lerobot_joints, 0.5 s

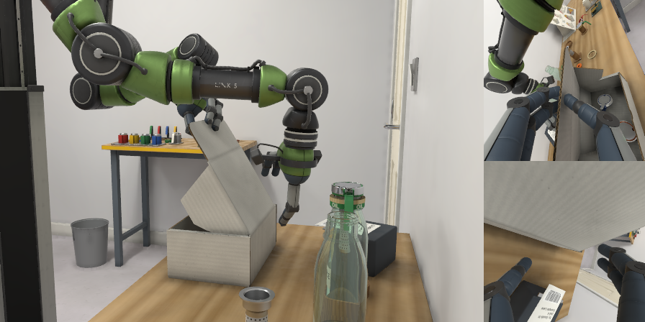R joints -15 30 57 3 -90 -107, 564 5 148, -39 57 -72, -36 63 69, 100, tips 0 -59 145, 12 58 147, -12 58 147. L joints -13 -16 127 32 -100 -11, 419 3 282, 55 -71 -44, -63 0 -78, 0, tips 0 7 144, 12 -12 146, -12 -6 146. Torso joints 776. Base. Camera 736 -912 362, -26 95 -16, 97 26 0
{"right_j1.pos": -14.6, "right_j2.pos": 30.2, "right_j3.pos": 57.0, "right_j4.pos": 3.0, "right_j5.pos": -90.2, "right_j6.pos": -107.2, "right_grip.pos": 79, "right_thumb_x.pos": 0.0, "right_thumb_y.pos": -58.9, "right_thumb_z.pos": 145.3, "right_index_x.pos": 11.5, "right_index_y.pos": 58.2, "right_index_z.pos": 146.7, "right_middle_x.pos": -11.5, "right_middle_y.pos": 58.0, "right_middle_z.pos": 146.9, "left_j1.pos": -13.0, "left_j2.pos": -16.2, "left_j3.pos": 127.4, "left_j4.pos": 32.2, "left_j5.pos": -99.8, "left_j6.pos": -11.2, "left_grip.pos": 0, "left_thumb_x.pos": 0.0, "left_thumb_y.pos": 6.5, "left_thumb_z.pos": 144.1, "left_index_x.pos": 11.5, "left_index_y.pos": -11.5, "left_index_z.pos": 145.8, "left_middle_x.pos": -11.5, "left_middle_y.pos": -5.8, "left_middle_z.pos": 146.4, "t1.pos": 776.4, "forward.pos": 0.0, "left.pos": 0.0, "turn_left.pos": 0.0}

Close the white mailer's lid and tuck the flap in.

{"right_j1.pos": -14.6, "right_j2.pos": 30.2, "right_j3.pos": 56.9, "right_j4.pos": 3.0, "right_j5.pos": -90.2, "right_j6.pos": -107.3, "right_grip.pos": 80, "right_thumb_x.pos": 0.0, "right_thumb_y.pos": -59.2, "right_thumb_z.pos": 145.3, "right_index_x.pos": 11.5, "right_index_y.pos": 58.5, "right_index_z.pos": 146.6, "right_middle_x.pos": -11.5, "right_middle_y.pos": 58.4, "right_middle_z.pos": 146.8, "left_j1.pos": -15.6, "left_j2.pos": -24.0, "left_j3.pos": 127.7, "left_j4.pos": 29.0, "left_j5.pos": -84.7, "left_j6.pos": -18.1, "left_grip.pos": 0, "left_thumb_x.pos": 0.0, "left_thumb_y.pos": -12.6, "left_thumb_z.pos": 132.9, "left_index_x.pos": 11.5, "left_index_y.pos": 3.8, "left_index_z.pos": 139.2, "left_middle_x.pos": -11.5, "left_middle_y.pos": 11.7, "left_middle_z.pos": 137.8, "t1.pos": 776.4, "forward.pos": 0.1, "left.pos": -0.1, "turn_left.pos": 0.0}
